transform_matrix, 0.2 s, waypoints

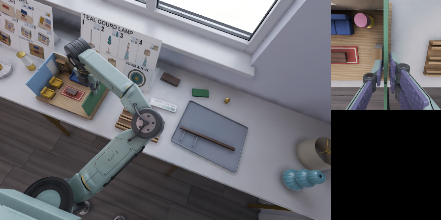R 674 165 138, -2 0 -100, 1 -100 0, 12. Base. Camera 322 -220 911, 44 4 -90, 34 -93 12
matrix: 1.000 0.008 -0.015 0.674 0.008 -1.000 -0.002 0.165 -0.015 0.002 -1.000 0.138; gripper: 0.012
base: 0.000 0.000 0.000

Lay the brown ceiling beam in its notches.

matrix: 1.000 0.010 -0.007 0.677 0.010 -1.000 0.004 0.155 -0.007 -0.004 -1.000 0.178; gripper: 0.026
